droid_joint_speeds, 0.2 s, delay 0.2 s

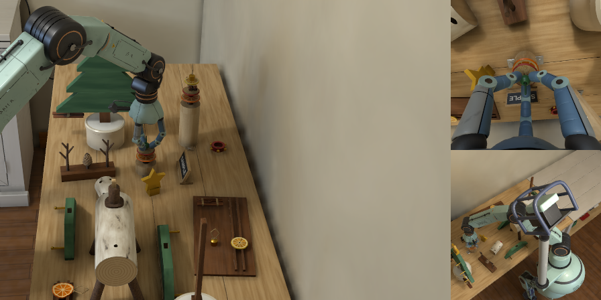R joints -41 40 80 -9 52 -7, 423 388 93, 1 0 -100, 60 80 1, 15, tips 0 -16 146, 12 7 146, -14 8 146. Torso joints 210. Base. Camera 312 -1148 1147, 18 80 -57, 98 -16 8

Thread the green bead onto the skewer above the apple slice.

[0.00, 0.00, 0.00, 0.00, 0.00, 0.00, 0.86, 0.000, -0.027, 0.006, 0.026, 0.016, 0.006, -0.026, 0.012, 0.005, 0.000, 0.000, 0.000, 0.00]
